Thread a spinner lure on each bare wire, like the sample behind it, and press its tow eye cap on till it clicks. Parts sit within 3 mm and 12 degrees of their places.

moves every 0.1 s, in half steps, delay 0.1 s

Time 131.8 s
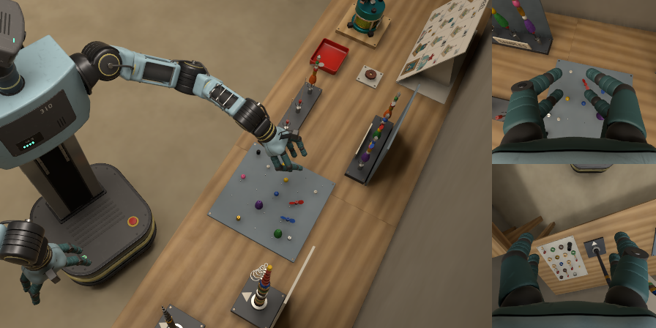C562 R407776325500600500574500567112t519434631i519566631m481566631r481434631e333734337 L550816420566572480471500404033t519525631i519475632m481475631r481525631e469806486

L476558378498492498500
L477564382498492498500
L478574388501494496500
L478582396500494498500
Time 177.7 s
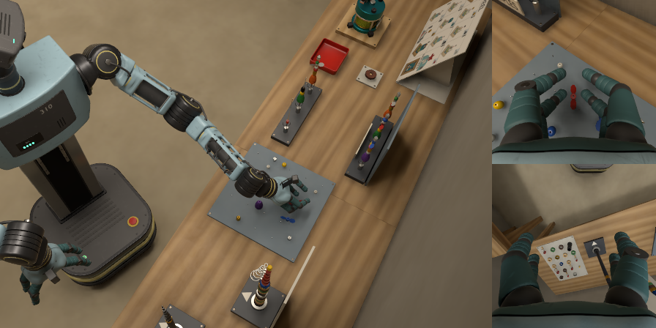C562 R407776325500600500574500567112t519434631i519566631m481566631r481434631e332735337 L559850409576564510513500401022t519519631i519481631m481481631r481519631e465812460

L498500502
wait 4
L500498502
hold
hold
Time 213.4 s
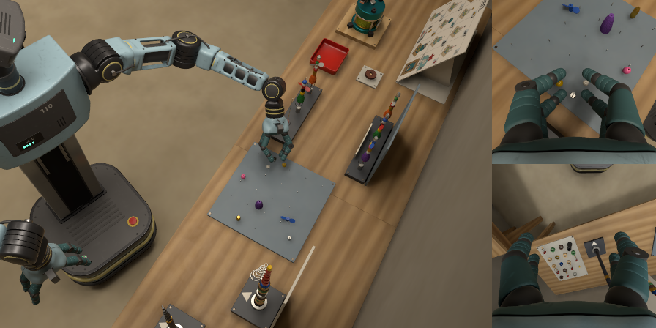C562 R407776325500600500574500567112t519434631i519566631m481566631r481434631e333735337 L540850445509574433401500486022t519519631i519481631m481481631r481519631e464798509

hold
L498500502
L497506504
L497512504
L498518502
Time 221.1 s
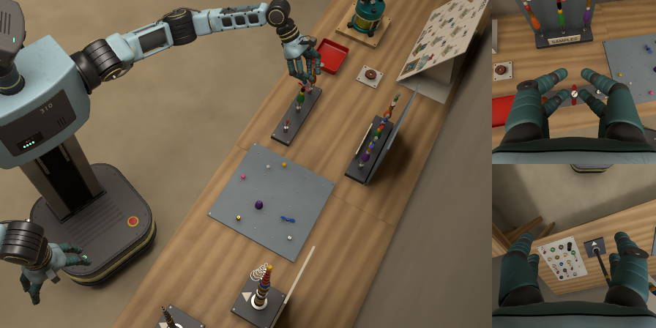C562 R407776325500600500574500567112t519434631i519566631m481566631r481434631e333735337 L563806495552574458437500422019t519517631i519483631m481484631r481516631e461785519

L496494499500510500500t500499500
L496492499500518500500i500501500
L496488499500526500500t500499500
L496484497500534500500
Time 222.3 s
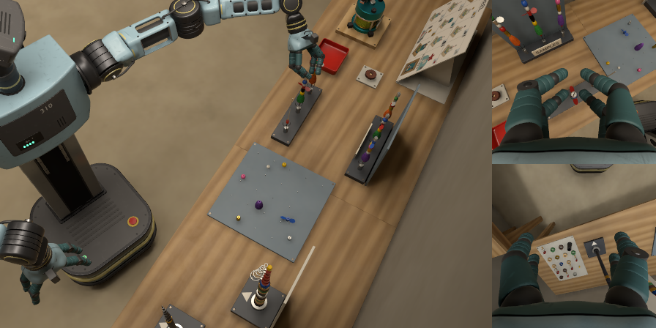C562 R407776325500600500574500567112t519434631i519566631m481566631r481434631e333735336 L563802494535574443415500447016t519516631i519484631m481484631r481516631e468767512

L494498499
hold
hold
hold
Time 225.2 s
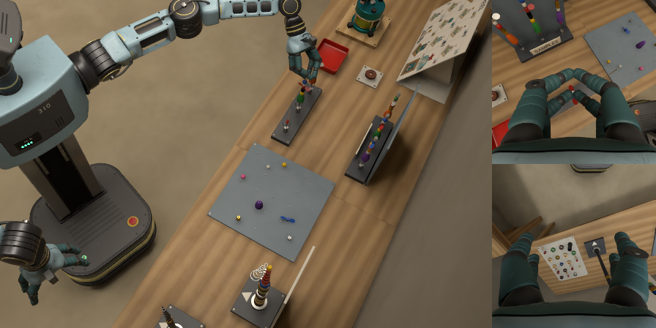C562 R407777325500600500574500567112t519434631i519566631m481566631r481434631e333735336 L562805494535575443415500447000t519506631i519493631m481490630r481507629e468767512

L500512500m500505499r500495500
Lm500506499
Lr500494500
Lm500507498
L500508500m500508498r500494499
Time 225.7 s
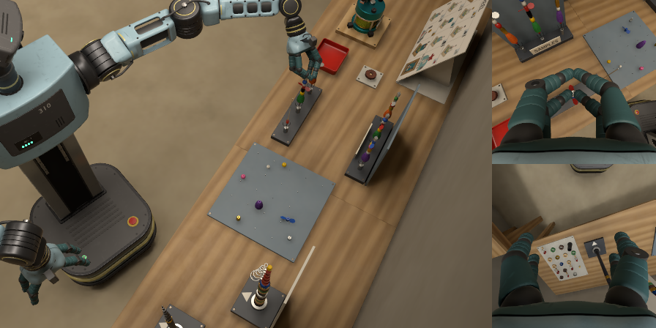C562 R407776325500600500574500567112t519434631i519566631m481566631r481434631e333735337 L562805494535575443415500447000t519506631i519493631m481490630r481507630e468767512

L500504500
L500500500m500508498
L498496500r500493498
L496494499m500508498r500493498
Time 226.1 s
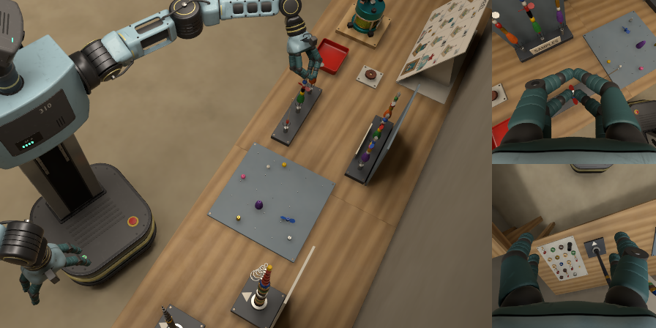C562 R407776325500600500574500567112t519434631i519566631m481566631r481434631e333735337 L562805494535575443415500447000t519506631i519493631m481491631r481507631e468768512

L496490497t500498499
hold
hold
Li500503498m500508497r500492497
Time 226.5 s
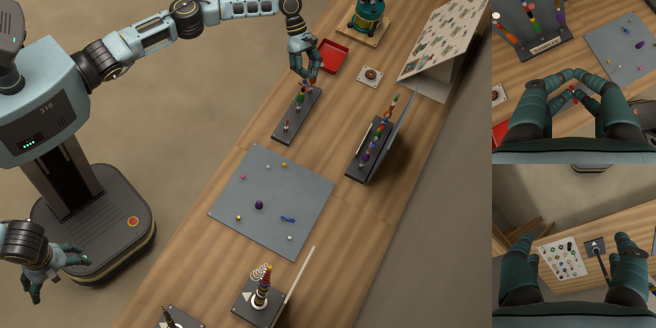C562 R408776325500600500574500567112t519434631i519566631m481566631r481434631e333735337 L562804494535575443415500447000t519506631i519493631m481491632r481508632e467769513

Lm500508497
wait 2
Lt500501499i500502499m500506498r500494498
Lt500509500i500493500m500497499r500503499
Lt500518500i500483501m500487499r500514499
Lt500519500i500481501m500484499r500517499
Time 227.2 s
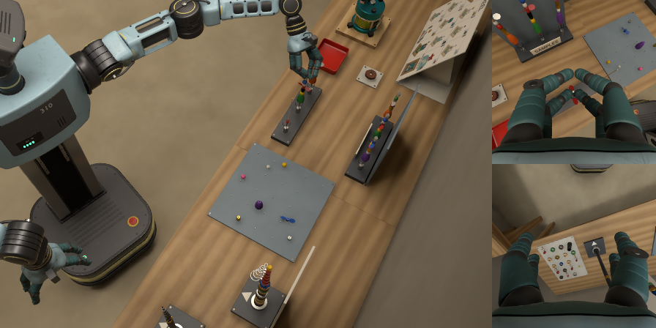C562 R407776325500600500574500567112t519434631i519566631m481566631r481434631e333735336 L562804494535574443415500447005t519511631i519490630m481490632r481509631e467769513

Lt500512500r500514500
L494498501i500494500
hold
Lr500501500
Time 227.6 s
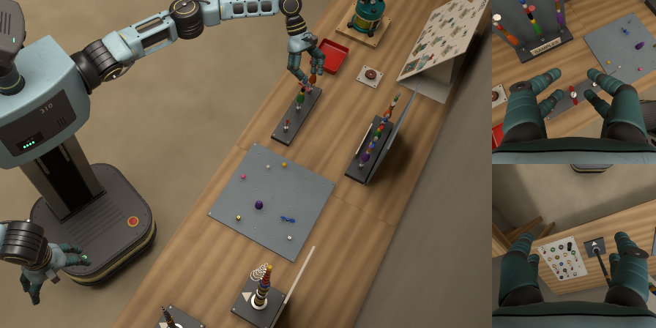C562 R407776325500600500574500567112t519434631i519566631m481566631r481434631e333735337 L562804494535574443415500447036t519526631i519474631m481476631r481524631e467769513

hold
Lt500499500
Li500501500
L496492501
L496478501
L490466490
L482456466
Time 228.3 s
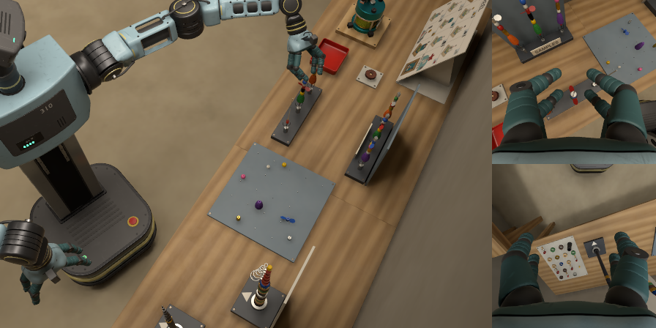C562 R407776325500600500574500567112t519434631i519566631m481566631r481434631e333735336 L562803494535574443415500447035t519525631i519475631m481475631r481525631e467768513

L471466436500496500500
L460484405500490500500
L453506388498484498500
L449524379496480497500
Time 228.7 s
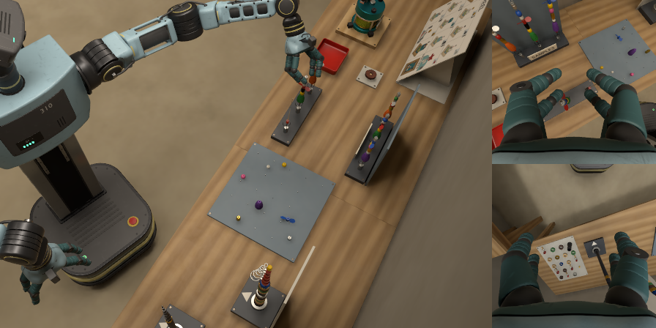C562 R407776325500600500574500567112t519434631i519566631m481566631r481434631e333735337 L559798485536575444416499446034t519525631i519475631m481475631r481525631e465777515

L447538377496480497500
L447548377496482497500
L447554377496484497500
L447558377496484499500
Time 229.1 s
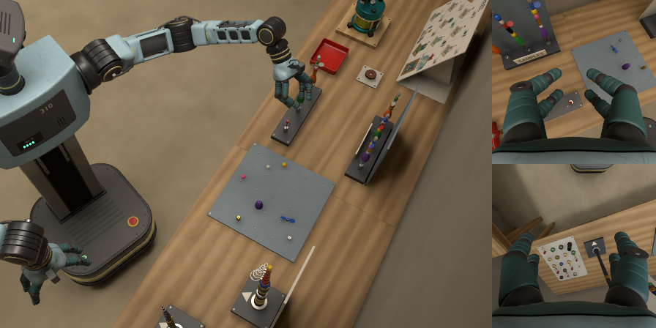C562 R407776325500600500574500567112t519434631i519566631m481566631r481434631e333735337 L552803465544574448423501436034t519525631i519475631m481475631r481525631e461792517

L447562377496484499500
L449566379498482500500
L449570379498482500500
L451572381498482500500
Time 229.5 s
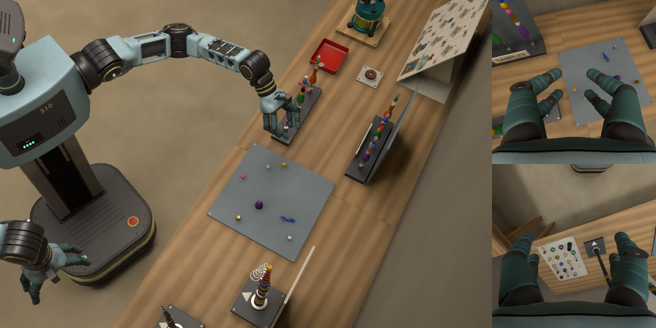C562 R407776325500600500574500567112t519434631i519566631m481566631r481434631e333735337 L544813445550572452431501428034t519525631i519475631m481475631r481525631e459796516

L450576385496484499500
L453580390498482500500
L454584394498482500500
L456588394498482500500
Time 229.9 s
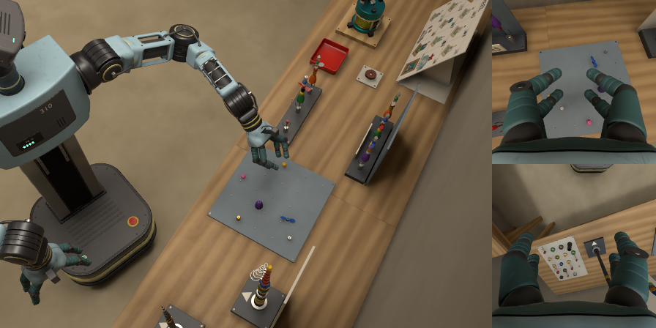C562 R407776325500600500574500567112t519434631i519566631m481566631r481434631e333735337 L536825425556572458439500421034t519525631i519475631m481475631r481525631e463795511

L457586403498486498500
L464580420
L474568444
L483552470
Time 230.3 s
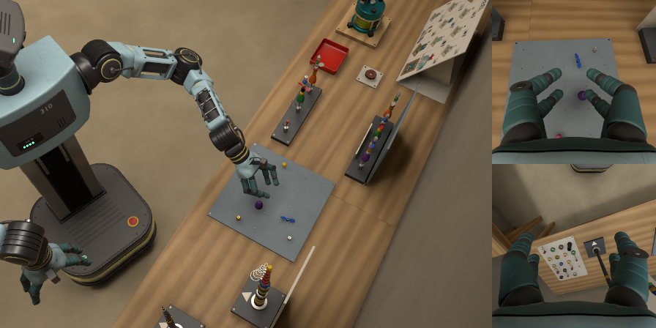C562 R408776325500600500574500567112t519434631i519566631m481566631r481434631e333734337 L530838408560570462447500415034t519525631i519475631m481475631r481525631e464808498

L490534488
L494516497
hold
L498502502
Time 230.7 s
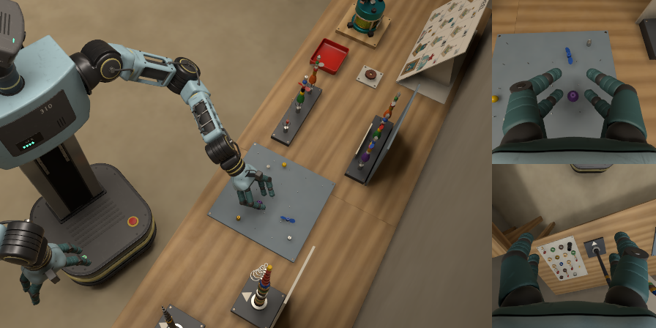C562 R407776325500600500574500567112t519434631i519566631m481566631r481434631e333734337 L528845404560570462447500415034t519525631i519475631m481475631r481525631e462812494

hold
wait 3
L500498502
L502500502
hold
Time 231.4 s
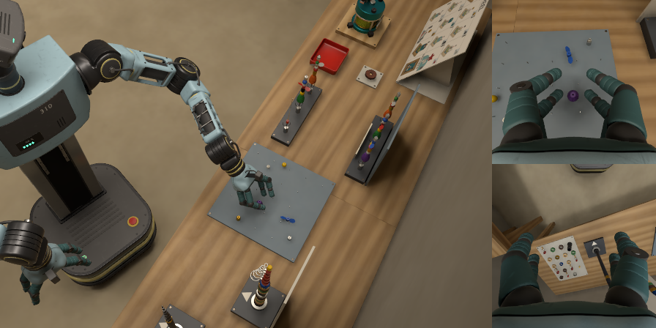C562 R407776325500600500574500567112t519434631i519566631m481566631r481434631e333735337 L528846404560571462447500415034t519525631i519475631m481475631r481525631e462812494

hold
hold
L498502502
L498506502
L496514501
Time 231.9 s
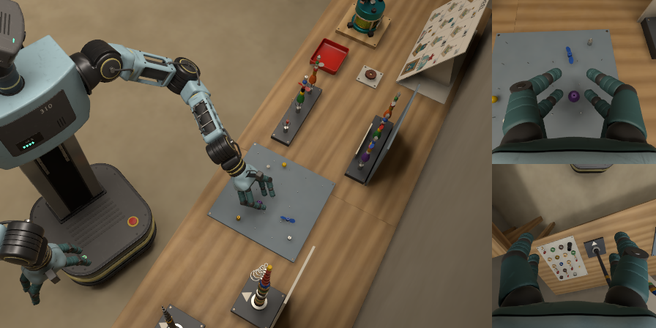C562 R407776325500600500574500567112t519434631i519566631m481566631r481434631e333735337 L529846405560571462447500415034t519525631i519475631m481475631r481525631e462812494

L496520501
L498528502
L498532502
L498532502e497506495
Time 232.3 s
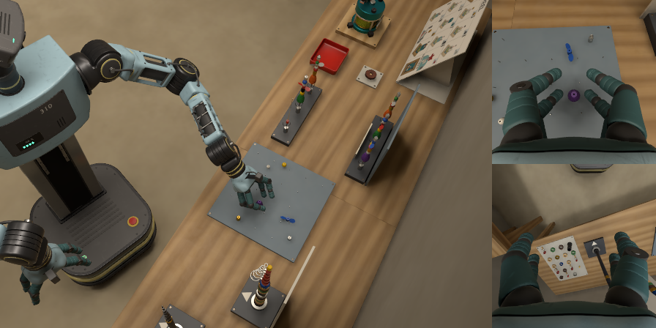C562 R407776325500600500574500567112t519434631i519566631m481566631r481434631e333735337 L529849405560571462447500416034t519525631i519475631m481475631r481525631e461813494

L498526502
L498518502
L498514502
hold
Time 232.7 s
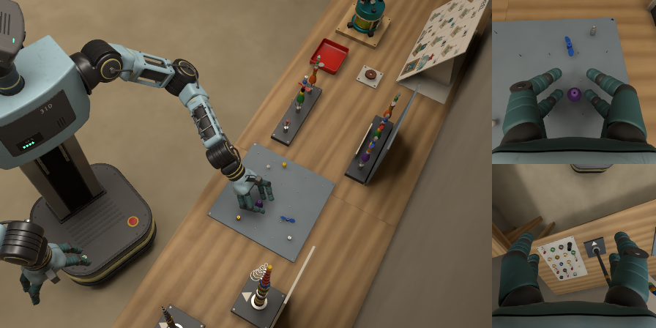C562 R407776325500600500574500567112t519434631i519566631m481566631r481434631e333734337 L529854405560571462447500416034t519525631i519475631m481475631r481525631e461814494

hold
hold
hold
Lt500496500i500505500m500505500r500495500
hold
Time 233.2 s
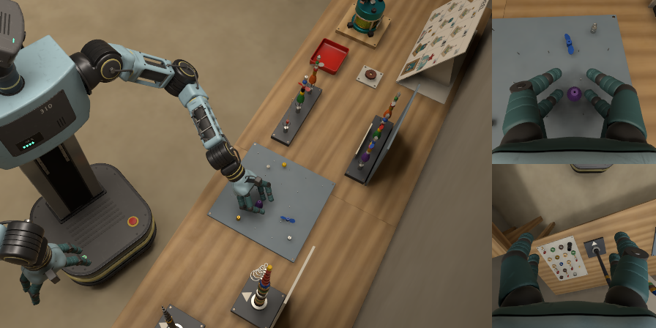C562 R407776325500600500574500567112t519434631i519566631m481566631r481434631e333734337 L529855405560571462447500415034t519525631i519475631m481475631r481525631e460815494

Lt500496500i500505500m500505500r500495500
Lt500496500i500505500m500505500r500495500
Lt500496500i500505500m500505500r500495500
Lt500496500i500505500m500505500r500495500
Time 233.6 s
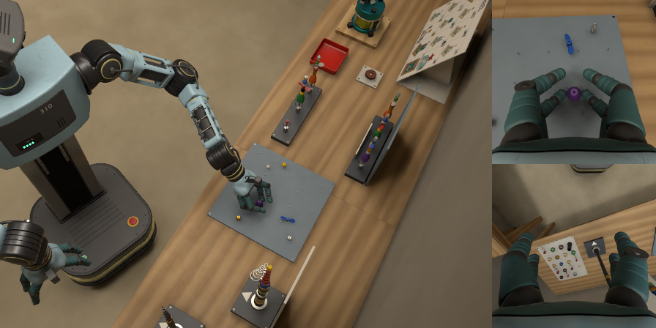C562 R407776325500600500574500567112t519434631i519566631m481566631r481434631e333734337 L529855405560571462447500415022t519520631i519481631m481481631r481519631e460815494

Lt500496500i500505500m500499500r500499500
Lt500496501i500505500m500499500r500500499
Lt500496501i500505500
Lt500495500i500505500
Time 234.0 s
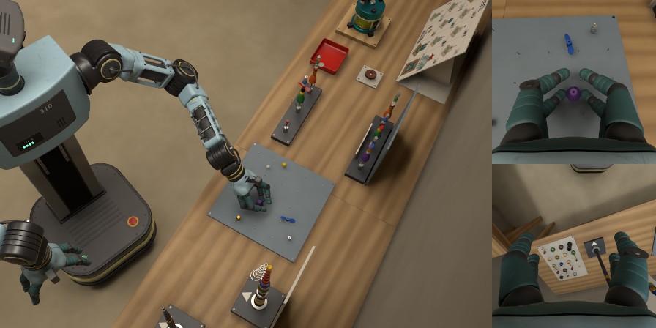C562 R407776325500600500574500567112t519434631i519566631m481566631r481434631e333734337 L529855405560571462447500415012t519515631i519487631m481481631r481518631e460815494

Lt500494500i500505500
Lt500494500i500505500r500500501
Lt500494500i500505500
Lt500498499i500503499m500504499r500498500
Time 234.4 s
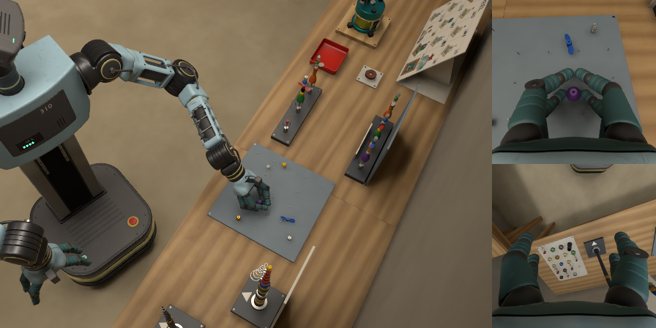C562 R407776325500600500574500567112t519434631i519566631m481566631r481434631e333734337 L529855405560571462447500415000t519508632i519493631m481481631r481519631e460815494

Lt500494497i500508496m500511497r500490497
Lt500496498i500507497m500509498r500492498
Li500505498m500507498r500494498
Lr500494498
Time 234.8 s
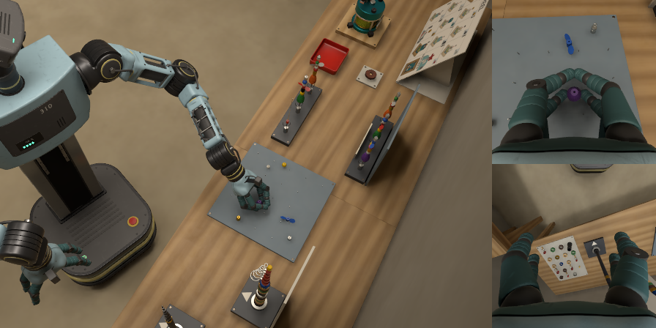C562 R407776325500600500574500567112t519434631i519566631m481566631r481434631e333734337 L529855405560571462447500415000t519506631i519494631m481483631r481517631e460815494

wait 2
L498488500
L498478502t500497499
L501456508
L502438521
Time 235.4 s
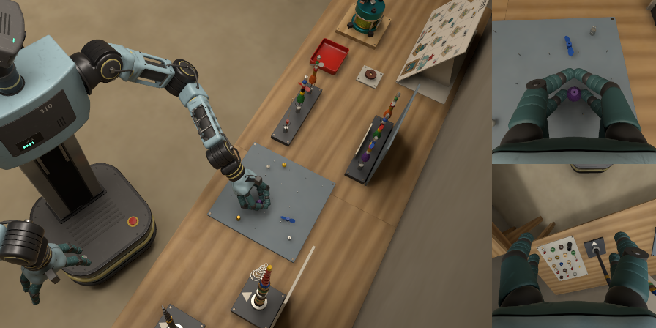C562 R407776325500600500574500567112t519434631i519566631m481566631r481434631e333734337 L529853405560571462447500416000t519506631i519494631m481483631r481518631e461814494

L508418544500502500500i500504498
L512410569e516430566
L516408588500504500500t500498498e513408584
L518412601500506500500e506392591
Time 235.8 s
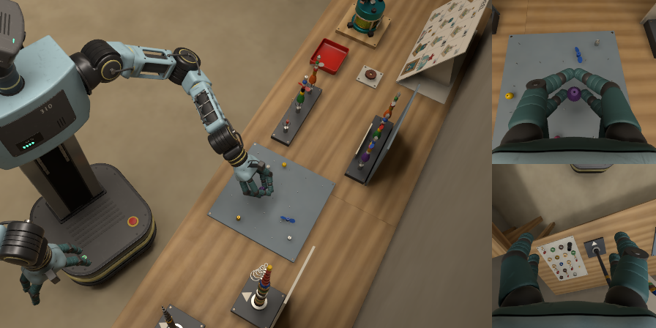C562 R407776325500600500574500567112t519434631i519566631m481566631r481434631e333734337 L530840413560571462446500416000t519506631i519494631m481483631r481518631e463808500

L520416603500508500500t500498499e490402586
L520418601e473442570
L522422604502506500500
L523424610502506500500
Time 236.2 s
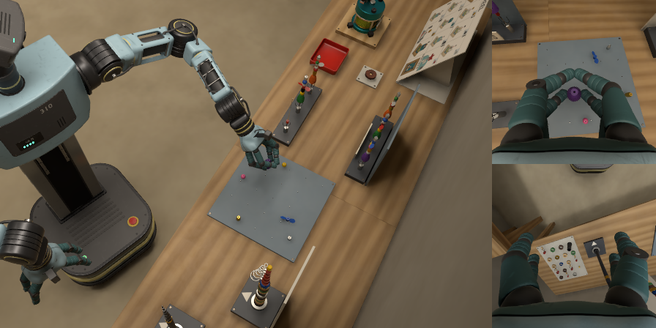C562 R407776325500600500574500567112t519434631i519566631m481566631r481434631e333735337 L534827430558571459443500418000t519507631i519494631m481483631r481518631e461793515

L525428616
L525432620500504500500
L527436621500504498500
L527438619500506498500
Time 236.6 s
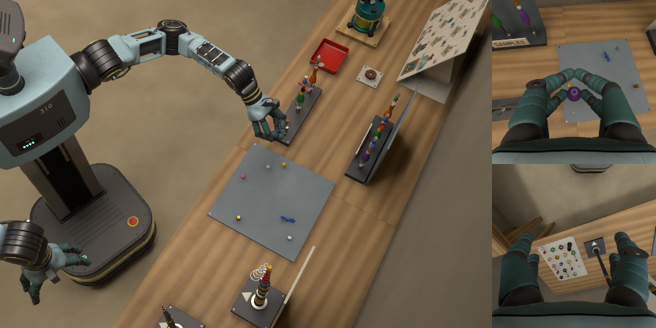C562 R407776325500600500574500567112t519434631i519566631m481566631r481434631e333735337 L538815448556571457440499420000t519507631i519494631m481483631r481518631e453798521

L529440619
L530442615502504500500e499490506
L528450603e505484505
L525460584i500503498e508482503
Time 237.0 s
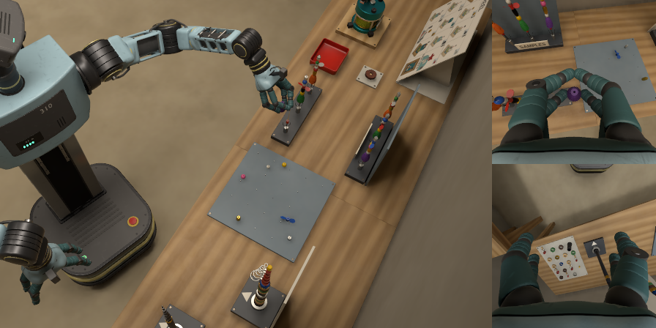C562 R407776325500600500574500567112t519434631i519566631m481566631r481434631e333735337 L543805468555571456437500422000t519507631i519494631m481483631r481518631e450800522

L518474558500500500500t500498499
L514484535
hold
hold
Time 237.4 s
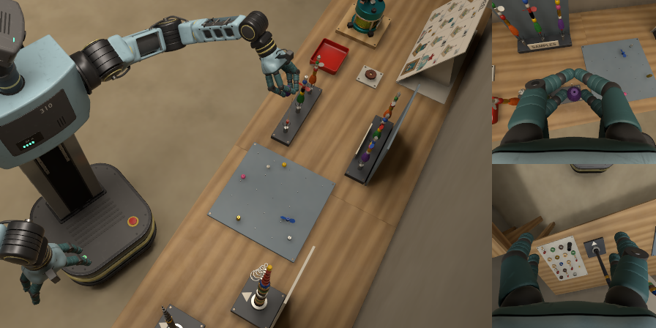C562 R407776325500600500574500567112t519434631i519566631m481566631r481434631e333735337 L547801477555571455437499423000t519507631i519494630m481483631r481518631e452797522

hold
L498498502
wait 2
L505498495
L512500490
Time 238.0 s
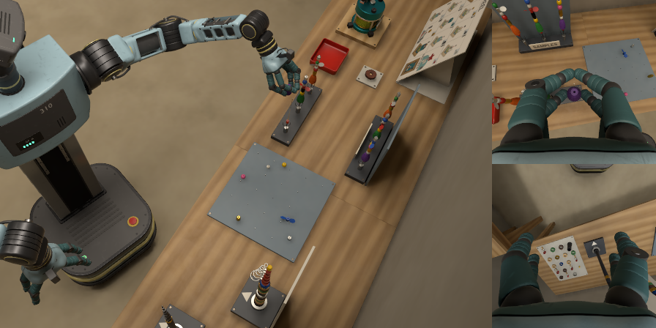C562 R407776325500600500574500567112t519434631i519566631m481566631r481434631e333735337 L547801477555571455437500422000t519507631i519494630m481483631r481518631e452797522

L517502485
L517504485
L514504488
L507506493
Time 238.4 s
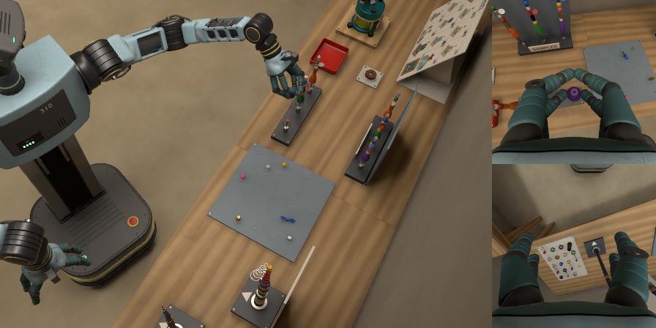C562 R407776325500600500574500567112t519434631i519566631m481566631r481434631e333735337 L550802475555571455437500422000t519507631i519494630m481483631r481518631e454795521

L503506496
L498506498
L498506500
L498506500
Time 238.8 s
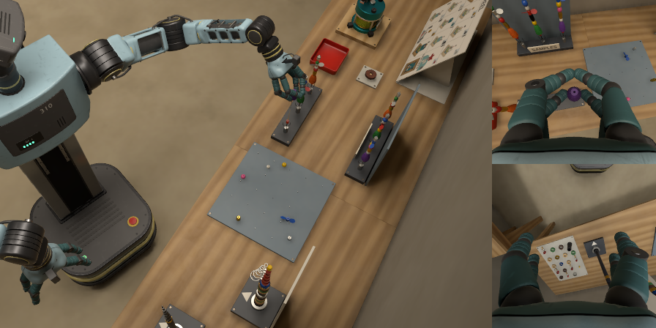C562 R407776325500600500574500567112t519434631i519566631m481566631r481434631e333735337 L551803474555571455437500422000t519507631i519494630m481483631r481518631e455795521

L498506502
L496508501
hold
hold
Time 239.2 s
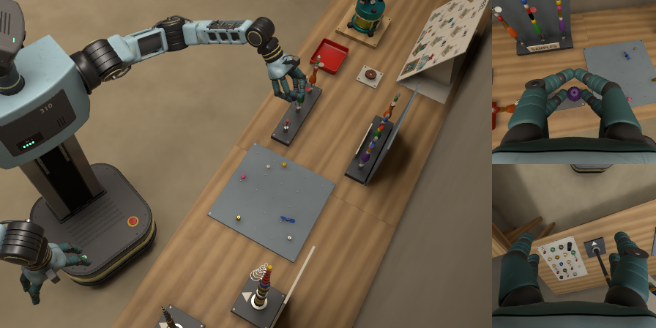C562 R407776325500600500574500567112t519434631i519566631m481566631r481434631e333735337 L551804474555571455437500422000t519507631i519494630m481483631r481518631e454795521

hold
hold
hold
hold
hold
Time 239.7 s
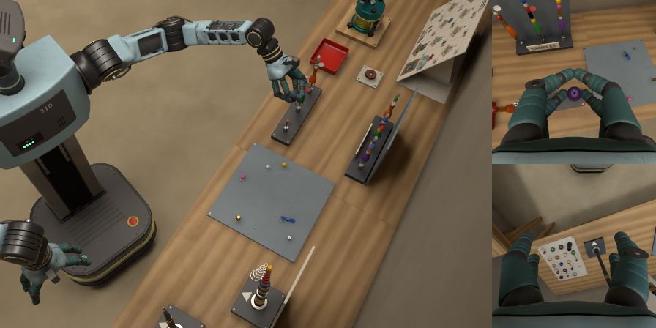C562 R407776325500600500574500567112t519434631i519566631m481566631r481434631e333735337 L551805474555571455437500422000t519507631i519494630m481483631r481518631e454796521

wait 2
L496506499
L496518499
L496536499
L496550501
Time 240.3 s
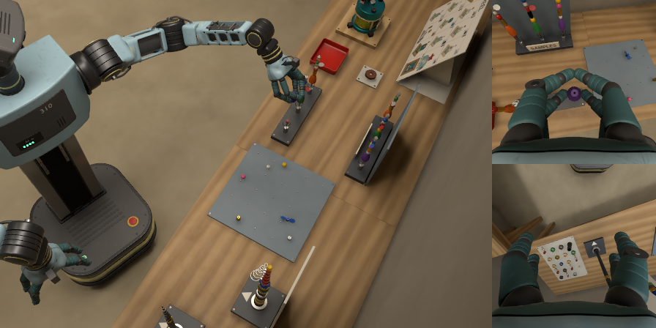C562 R407776325500600500574500567112t519434631i519566631m481566631r481434631e333735337 L551806474555571455437500422000t519507631i519494630m481483631r481518631e454796521

L496568501e483520503
L498582502e481522503
L498590502e481522503
L496588501
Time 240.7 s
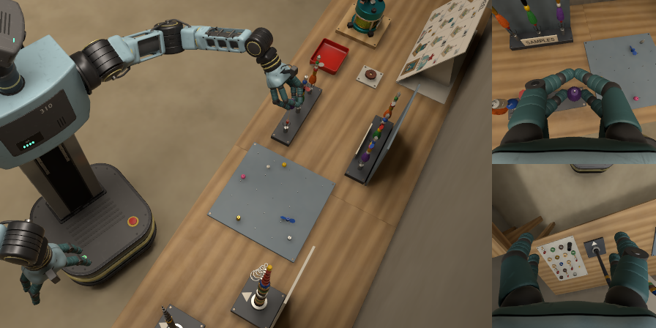C562 R407776325500600500574500567112t519434631i519566631m481566631r481434631e333735337 L551817474555571455437500422000t519507631i519494630m481483631r481518631e451799521

L496578501
L496564501
L498546502
L496530501
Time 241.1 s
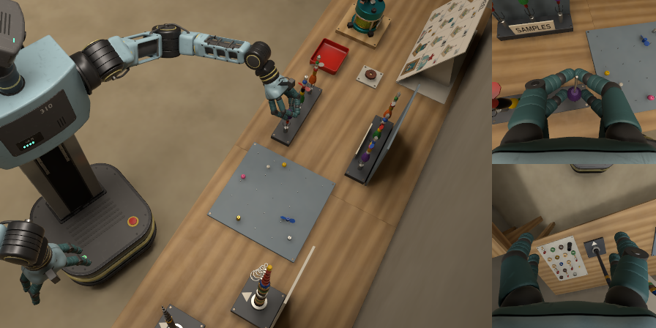C562 R407776325500600500574500567112t519434631i519566631m481566631r481434631e333735337 L551831474555571455437500422000t519507631i519494630m481483631r481518631e449803521

L496516501
hold
hold
hold
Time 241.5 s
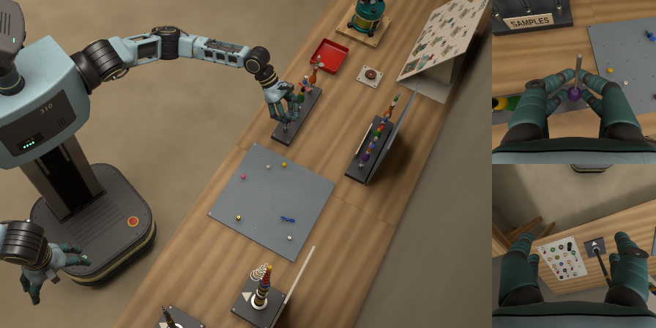C562 R407776325500600500574500567112t519434631i519566631m481566631r481434631e333735337 L551835474555571455437500422000t519507631i519494630m481484631r481518631e448805521

hold
Lt500500499i500502499m500505498r500494498
Lt500506500i500495500m500502499r500497499
Lt500512501i500487501m500498500r500501500
Lt500513501i500485501m500497500r500502500
Lm500497500
